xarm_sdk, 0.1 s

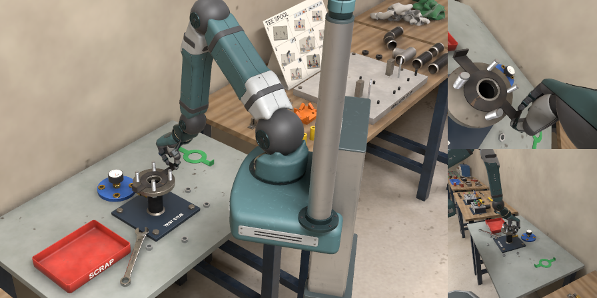R 432 -295 149, -8 -14 -99, 89 -45 0, 9, tips 15 29 124, 15 63 126, 7 43 74. Base. Camera -112 1333 1333, 19 -81 -55, -97 -23 0
arm.set_servo_cartesian([431.9, -294.9, 149.3, -179.9, 9.3, 63.1])
arm.set_gripper_position(81)
arm.move_thumb(14.9, 28.9, 124.4)
arm.move_index(15.3, 62.9, 125.5)
arm.move_middle(6.6, 43.1, 74.4)
base.move(0.0, 0.0, 0.0)

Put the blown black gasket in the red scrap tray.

arm.set_servo_cartesian([431.9, -294.9, 149.7, -179.9, 9.3, 63.1])
arm.set_gripper_position(0)
arm.move_thumb(16.5, 45.6, 118.9)
arm.move_index(17.8, 46.8, 119.5)
arm.move_middle(6.6, 43.1, 71.9)
